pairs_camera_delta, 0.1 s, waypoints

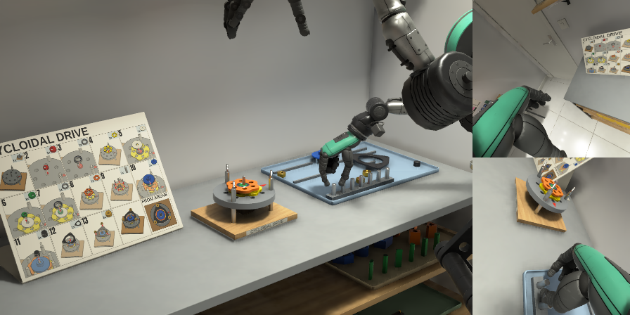R 260 63 1960, -1 94 34, -100 1 -5, 12, tips 15 28 124, 15 65 125, 6 43 75, -10 40 66, -22 39 60. L 52 -208 1198, 0 94 33, 100 -1 2, 96, tips 15 12 123, 21 -106 124, 4 -106 125, -13 -107 122, -28 -104 102. Base. Camera 1572, 0 -94 -34

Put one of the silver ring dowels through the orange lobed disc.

R: position x=+0 y=+7 z=+3 rotation rx=+0.2 ry=+0.0 rz=+0.4 grip=+1 thumb thumb_x=+0 thumb_y=-1 thumb_z=+0 index index_x=-1 index_y=+0 index_z=+0 middle middle_x=+0 middle_y=+0 middle_z=+0 ring ring_x=+0 ring_y=+0 ring_z=+0 little little_x=+0 little_y=+0 little_z=+0 | L: position x=+0 y=+0 z=+0 rotation rx=+0.3 ry=+0.0 rz=+0.0 | base forward=+0 left=+0 turn_left=+0.1
